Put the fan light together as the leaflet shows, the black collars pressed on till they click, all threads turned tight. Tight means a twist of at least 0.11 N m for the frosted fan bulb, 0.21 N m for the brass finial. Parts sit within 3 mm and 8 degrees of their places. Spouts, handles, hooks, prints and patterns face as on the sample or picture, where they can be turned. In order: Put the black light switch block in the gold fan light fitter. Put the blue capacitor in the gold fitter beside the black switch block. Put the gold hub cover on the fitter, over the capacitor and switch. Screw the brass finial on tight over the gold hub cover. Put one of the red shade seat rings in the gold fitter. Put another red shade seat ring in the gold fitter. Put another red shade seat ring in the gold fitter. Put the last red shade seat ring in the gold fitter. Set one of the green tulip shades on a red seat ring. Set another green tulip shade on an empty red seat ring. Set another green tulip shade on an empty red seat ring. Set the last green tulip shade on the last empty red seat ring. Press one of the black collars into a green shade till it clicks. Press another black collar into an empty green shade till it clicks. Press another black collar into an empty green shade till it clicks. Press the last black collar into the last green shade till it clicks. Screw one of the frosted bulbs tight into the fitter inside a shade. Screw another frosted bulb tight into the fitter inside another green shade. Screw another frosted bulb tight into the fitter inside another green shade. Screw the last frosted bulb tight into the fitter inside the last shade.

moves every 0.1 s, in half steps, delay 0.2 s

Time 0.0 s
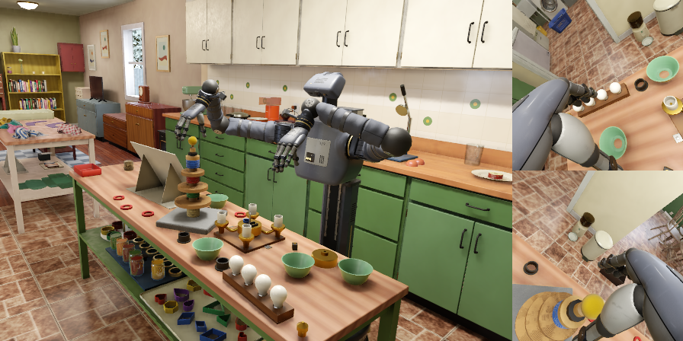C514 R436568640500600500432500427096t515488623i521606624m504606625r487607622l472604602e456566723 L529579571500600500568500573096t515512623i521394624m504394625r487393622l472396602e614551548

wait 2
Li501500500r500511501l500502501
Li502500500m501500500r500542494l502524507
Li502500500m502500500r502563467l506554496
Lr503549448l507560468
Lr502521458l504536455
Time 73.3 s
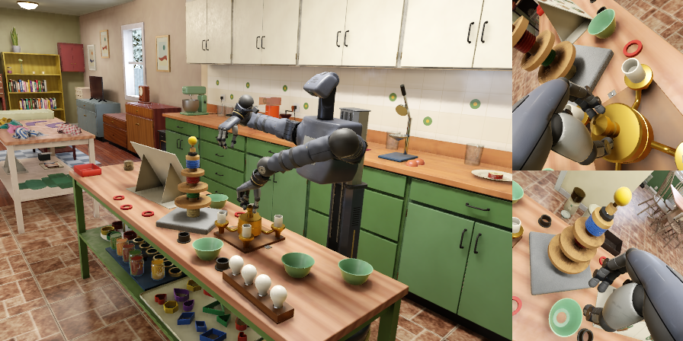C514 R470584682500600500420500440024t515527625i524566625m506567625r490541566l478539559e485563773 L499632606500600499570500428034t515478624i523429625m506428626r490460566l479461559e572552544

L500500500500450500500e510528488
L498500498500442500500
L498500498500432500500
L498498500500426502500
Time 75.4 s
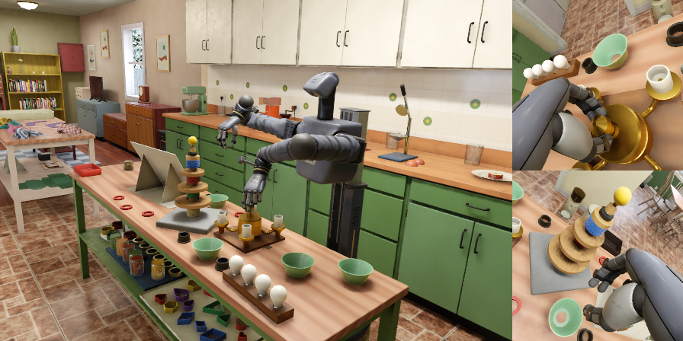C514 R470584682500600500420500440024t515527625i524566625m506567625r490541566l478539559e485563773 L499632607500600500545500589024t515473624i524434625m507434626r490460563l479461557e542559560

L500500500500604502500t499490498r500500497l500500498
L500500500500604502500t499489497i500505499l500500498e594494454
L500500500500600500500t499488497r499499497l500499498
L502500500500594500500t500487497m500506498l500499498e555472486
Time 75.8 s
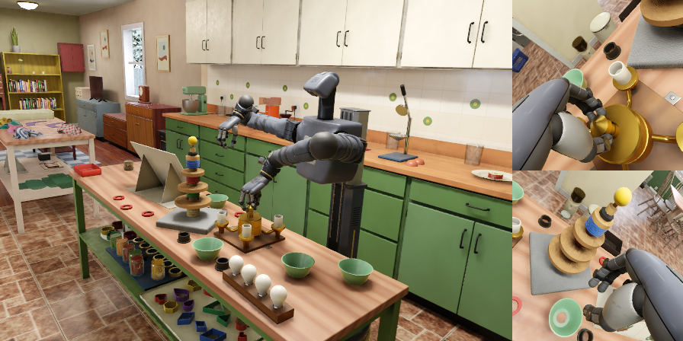C514 R470584682500600500420500440024t515527625i524566625m506567625r490541566l478539559e485563773 L499633607500600500594500535024t516473624i523434625m506435625r491460560l479461555e559556549

L500500500500580500500i499506499
L500500502502562500500r500499499l500499499
L500500500502552500500l500499499
L500500500500548500500
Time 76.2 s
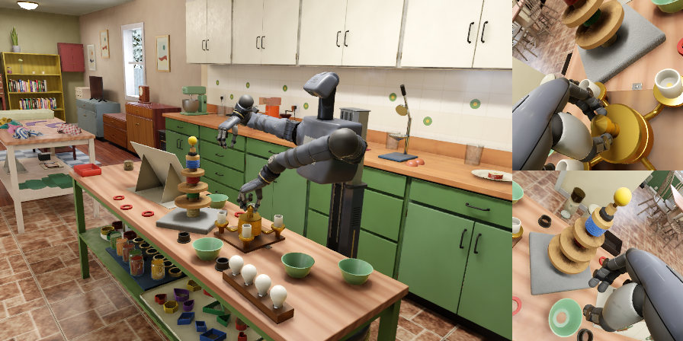C514 R470584682500600500420500440024t515527625i524566625m506567625r490541566l478539559e485563773 L499633606500600499595500469023t516472624i524434625m506434625r490460557l479460552e572551545

L500500500498548500500i499506498r500498499e502516494
L500500500500552500500e509560480
L500500500500556500500e507582478
L500500500500558500500e497578486
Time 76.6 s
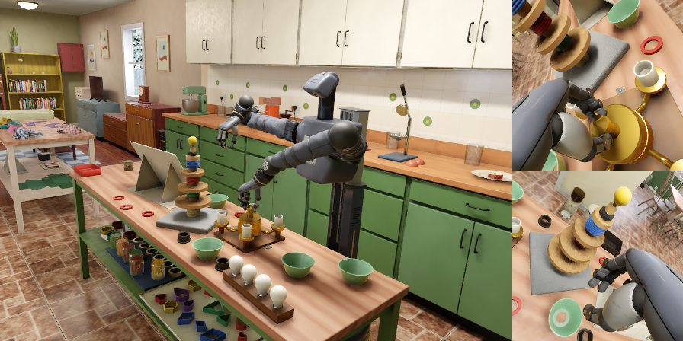C514 R470584682500600500420500440024t515527625i524566625m506567625r490541566l478539559e485563773 L499632607500600499578499437023t516473624i524435625m506435625r490458556l478459551e572549545

L500500500500570500500e482574497
L500500500500588500500
L502500500500600500500
L502500500500604500500e423524533
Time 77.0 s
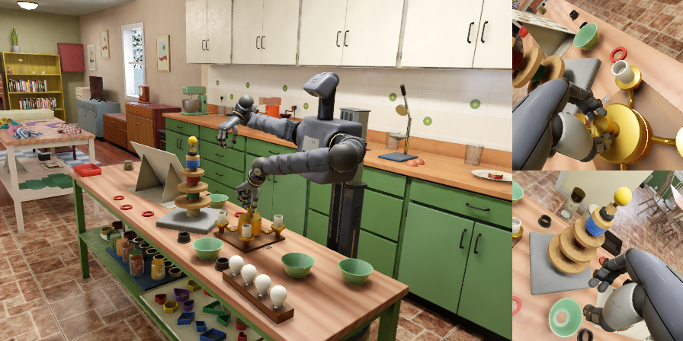C514 R470584682500600500420500440024t515527625i524566625m506567625r490541566l478539559e485563773 L499632606500600500543500410023t516473624i524434625m506435625r490457556l478459551e571565542

L502502500500604500500
L502502500500604500500e418506545
L502500500500604500500
Re500500498 L502500500498604500500e426486557
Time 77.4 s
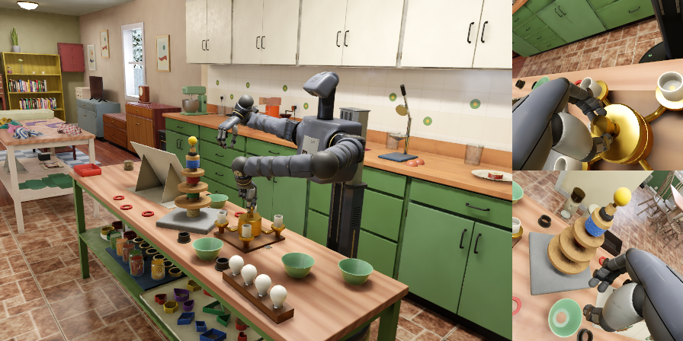C514 R470584682500600500420500440024t515527625i524566625m506567625r490541566l478539559e485562773 L499633607500600500471500404023t516473624i524434625m506435626r490457556l478459551e556572549

L502500500498604500500e436480555
L502500500498604500500
L502500500498604500500e450476552
L502500500498604500500t499488497i499505499e460462548
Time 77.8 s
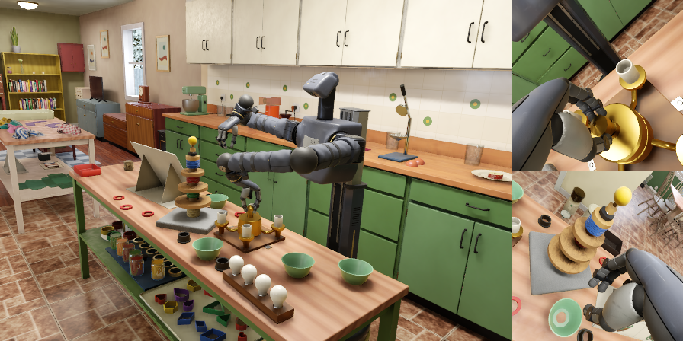C514 R470585682500600500420500440024t515527625i524566625m506567625r490541566l478539559e485563773 L499633607500600501413500451023t516473624i524434625m506435625r490457556l478459551e541570560

L502500500498580500500t499494498i500503499m500503499
L500500498500542500500t499500500i500499500m500499500
L500500498500488500500t500501500i500498500m500498500e502498498
L500500498500434500500t500502500i500497500m500497500
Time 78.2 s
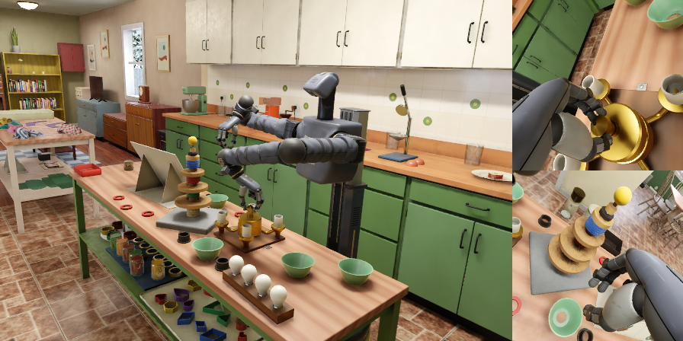C514 R470585682500600500420500440024t515527625i524566625m506567625r490541566l478539559e485563773 L499633607500600500402500519024t516473624i524434625m506435625r490457556l478459551e533565569

L502500498500402500500t500504500i500496500m500496500e529510465
L502502500500394500500t500504500m500495500r500501502l500501501
L500500500500392500500i500498500r500501504l501503503e550504450
L500498500502392500500t500501500i500499500l501502505
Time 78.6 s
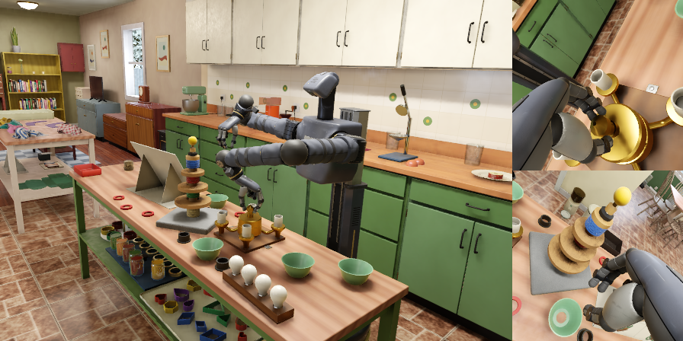C514 R470584682500600500420500440024t515527625i524566625m506567625r490541566l478539559e485563773 L499633607500600500401500484030t515476625i524431625m506431626r490457556l478459551e536566565

L500498500502394502500r500501506e570496443
L502500500502394502500
L502498500500394502500r500501504l500500502e582490449
L502498500500394500500
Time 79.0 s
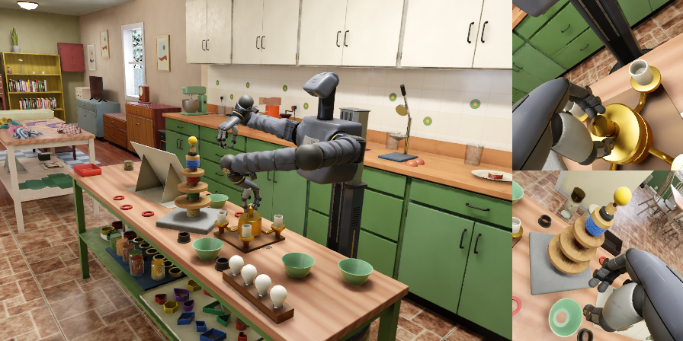C514 R470584682500600500420500440024t515527625i524566625m506567625r490541566l478539559e485563773 L499633607500600500442500419036t515479625i524429625m506428626r490459561l479461556e548567554

L500498500502396502500r500500502l500500502e579474465
L500500500502400502500
L500498500500412502500l500500502
L500498502500432500500e526450499
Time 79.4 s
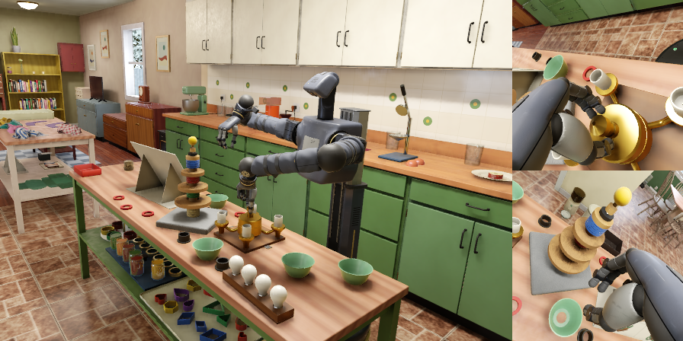C514 R470584682500600500420500440024t515527625i524566625m506567625r490541566l478539559e486563773 L499633606501600499516499401036t515479625i524429625m506428626r490460565l479461558e565563545

L500498502502446500500e506438512
L500500502500452500500
L502500500500452500500e499448516
L502500502500452500500e502480506
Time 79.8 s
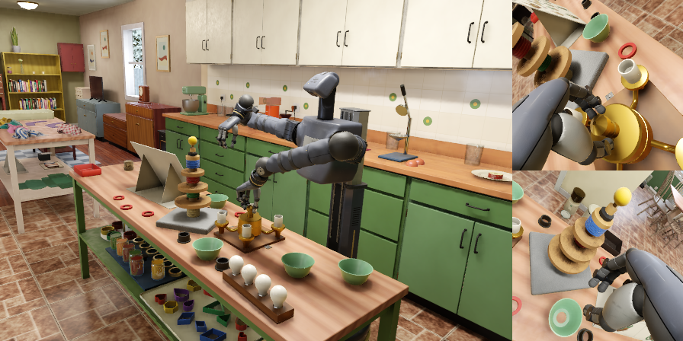C514 R470584682500600500420500440024t515527625i524566625m506567625r490541566l478539559e485562773 L499633606500600500564500423036t515479625i524429625m506428626r490459566l478461560e571553544

L502500500500452500500e508518492
L498498500500452500500e511546482
L498500498500450500500
L498500498500440500500
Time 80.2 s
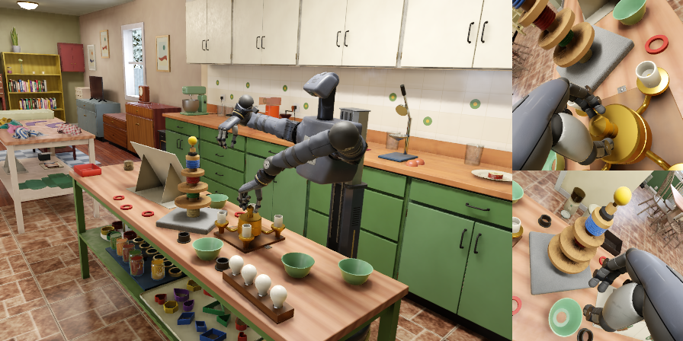C514 R470584682500600500420500440024t515527625i524566625m506567625r490541566l478539559e485563773 L499633607500600500586499449036t515479625i524429625m506428626r490459566l478461560e572548546

L498498500500424502500
L498498502500410502500
L498500502500402500500
L500502500500396500500e404508548
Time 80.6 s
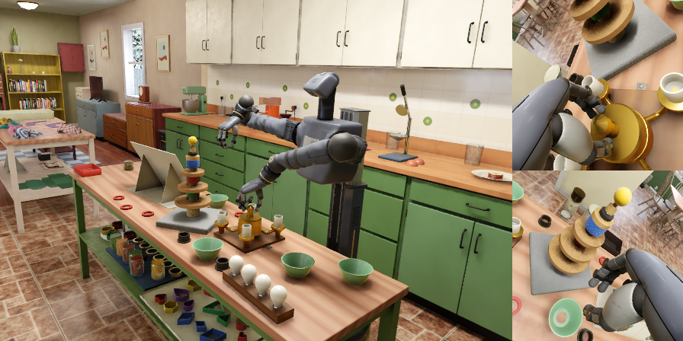C514 R470584682500600500420500440024t515527625i524566625m506567625r490541566l478539559e485563773 L499633606500600500600500492036t515479625i524429625m506428626r490459566l478461560e570556544

L500502500500392500500
L500500502500404500500t500494500i500504500m500506500e416508553
L502500502500440498500
L502500500498476498500t500495500i500504500m500506500
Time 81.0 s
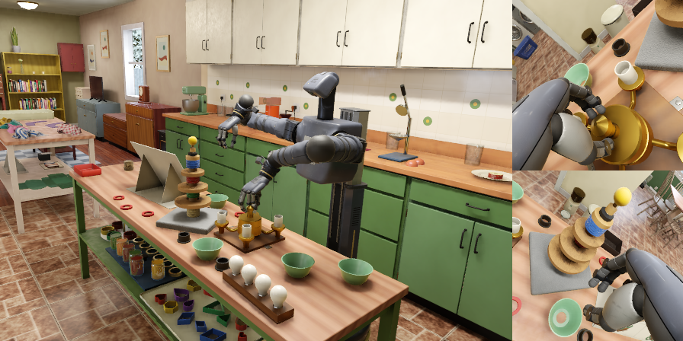C514 R470584682500600500420500440024t515527625i524566625m506567625r490541566l478539559e485562773 L499633606499600501578500562036t515479625i524429625m506428626r490459566l478461560e552560552

Lt499500500i500504500m500506500
L500500500500498498500i500504500m500501499
L500500500i500505500m500500499
Lt500493499i499501500m500503499l501500499
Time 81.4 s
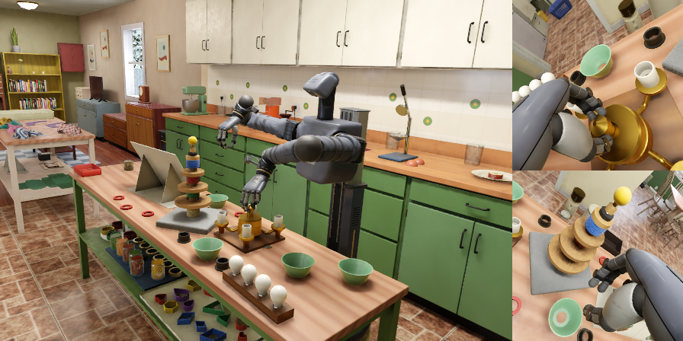C514 R470584682500600500420500440024t515527625i524566625m506567625r490541566l478539559e485563773 L499632606499600500559500581026t515475625i524434625m506434626r490459566l478461560e546560557

L502500502500514500500t501490498i499501499m500506499r500500497l501500497
L502502500500550500500t501491498m500505499
L500502500500584500500t501492498i500503499m500505498r500500497l500500497e570490451
L500500500500600500500t500491498i500504499m500506498r500500497l500500497
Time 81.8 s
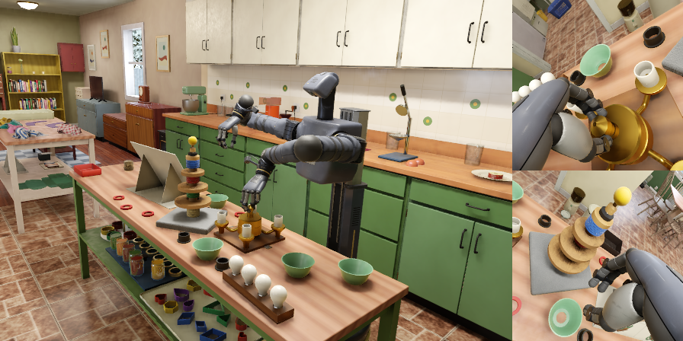C514 R470584682500600500420500440024t515527625i524566625m506567625r490541566l478539559e485563773 L499632607500600500561500579025t515474625i524434626m506434626r490459565l479461559e546560557

L502500500500602500500t500489497i499505499e594492450
L502500500500602500500i499505499r500500497l501499498
L502500500502598500500t500488497i499506499m500507498r499500497l501499498e571484475
L502502500502582500500t499487497l500499498e544468490
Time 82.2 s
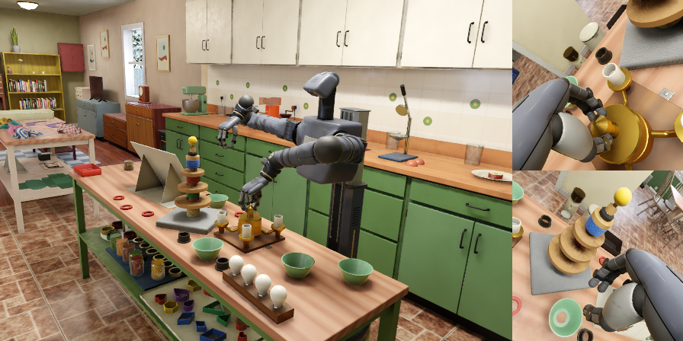C514 R470584682500600500420500440024t515527625i524566625m506567625r490541566l478539559e485562773 L499633606501600500597499524024t516473624i524434625m506435625r491459561l479461555e563558547

L502502500502568500500i499506498m500508497r500499497l500499498
L502502500500560500500t499488497r500499498
L500502500500556500500l500499499
L500500500500552500500r500499499e496508500
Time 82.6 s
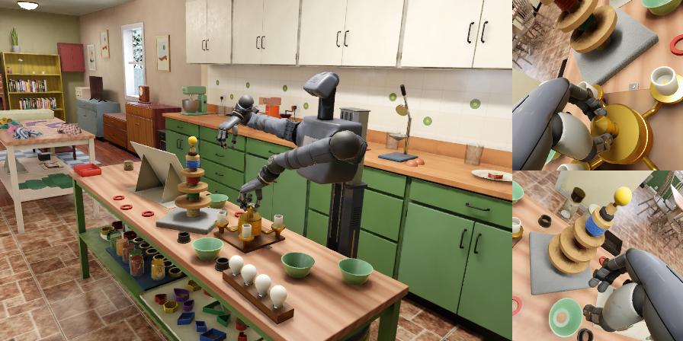C514 R470585682500600500420500440024t515527625i524566625m506567625r490541566l478539559e485563773 L499633607500600500593500463023t516472624i524434625m507435626r490459558l479460552e573553544

L500500500500550500500e504544488
L500500500500552500500t499491498i500504499m499506498r500499499e501568486
L500500500500566500500r499499499e492584490
L500500498500580500500e476588499
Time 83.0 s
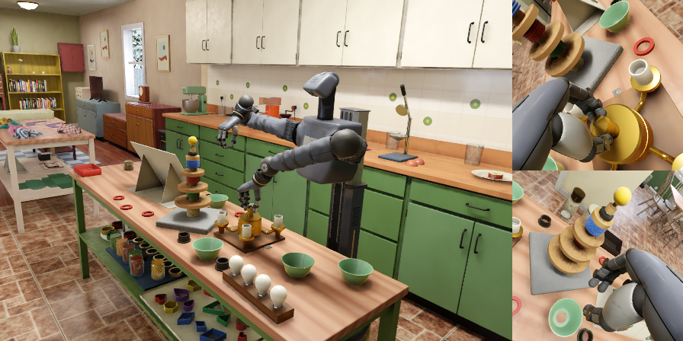C514 R470584682500600500420500440024t515527625i524566625m506567625r490541566l478539559e485563773 L499633607500600500572500431023t516473624i523435625m507435625r490458556l478459551e573555543

L500500498500590500500m500506498
L500502500500598500500t499489497m500507497
L500502500500602500500t499491498m500507498e421518535
L500500500500602500500t499490497i499505499
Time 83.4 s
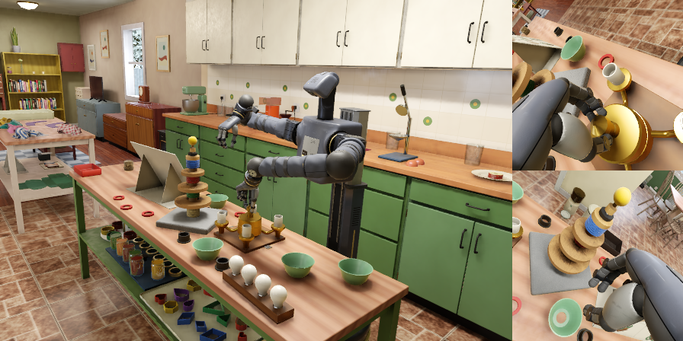C514 R470584682500600500420500440024t515527625i524566625m506567625r490541566l478539559e486562773 L499633607500600500525500403023t516473624i524434625m506435625r490457556l478459551e568570543

L500500500500582500500t499495499i500502500m500503499
L500500500500546500500t500499500i500499500m500500499
L502500500498496500500t500501500i500498500m500498500e502490498
L502502500498442500500t500502500i500497500m500497500e543488474
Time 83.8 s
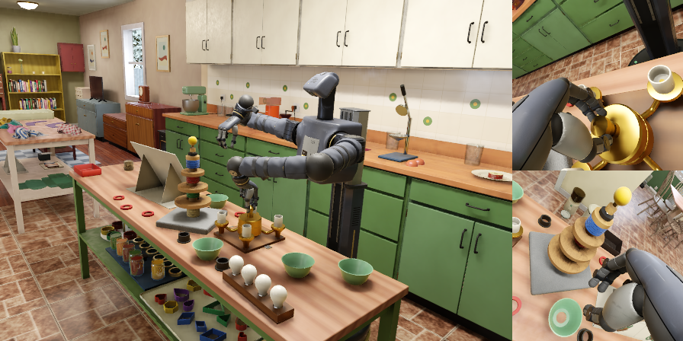C514 R470585682500600500420500440024t515527625i524566625m506567625r490541566l478539559e485563773 L499633607500600501457501410024t516474624i524435625m506435626r489457556l478459551e553574550

L502500498498410500500t499503500i500496500m500496500
L502500498500400500500t500503500m500496500
L500500498500400502500m500496500r500501502l500501502e577482467
L500500500500406502500t500501500i500499500r500501504l501503503e565464475
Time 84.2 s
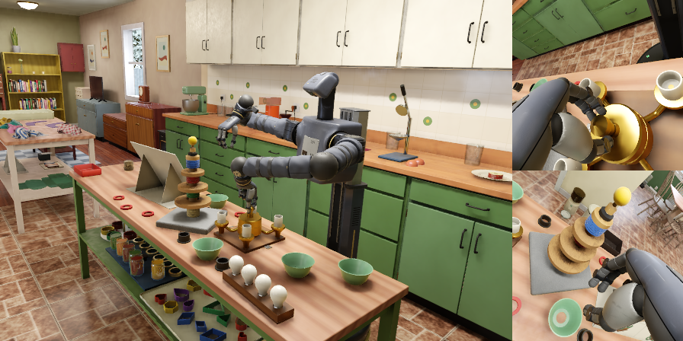C514 R470584682500600500420500440024t515527625i524566625m506567625r490541566l478539559e485562773 L499633607500600500486500401030t516476625i524431625m506432625r489457556l478459551e560573547

L500498502502414502500r501503505l501502505e547452486
L500498502502424500500i500499500r500501506l500501503
L500498500500434500500l500500502
L500498500500438500500m501500500r500499503l500500502e508470502
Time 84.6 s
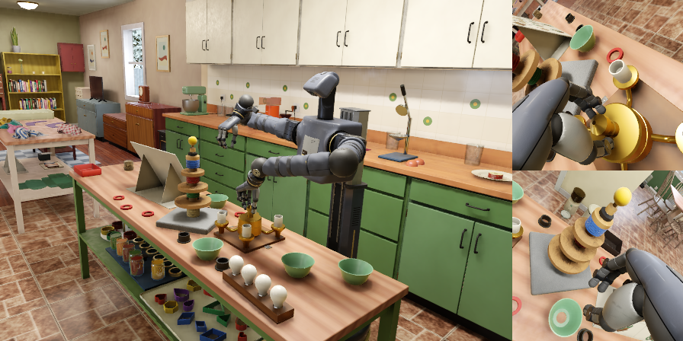C514 R470584682500600500420500440024t515527625i524566625m506567625r490541566l478539559e486562773 L499633606500600500553500415035t516478625i524429625m506428625r490459560l479461554e573566542

L502500502500438500500r500500502l501500502
L500500502500436500500r500500502
L498500500500436500500l501500502
L498500500500426500500e472514505
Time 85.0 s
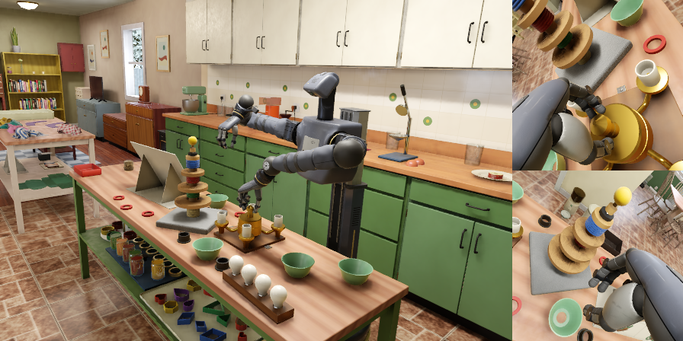C514 R470584682500600500420500440024t515527625i524566625m506567625r490541566l478539559e485563773 L499633606500600500585500448035t516478625i524428625m506428625r490459565l478461558e575560542

L498498500500412500500l500500501
L498498500500404502500e433510523
L498500500500400502500
L498500500500398500500e404508550
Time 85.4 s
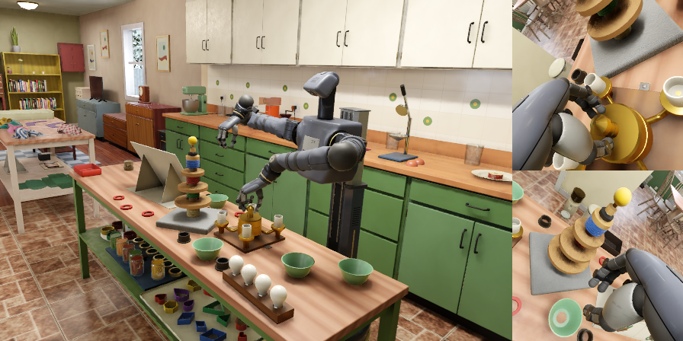C514 R470584682500600500420500440024t515527625i524566625m506567625r490541566l478539559e486562773 L499633606501600500600499500035t516478625i524428625m507428625r490459566l479461559e570563543

L500500500500398498500
L500500500500398498500e412510560
L502502502500398498500e419480567
L502502502500398498500e425440579
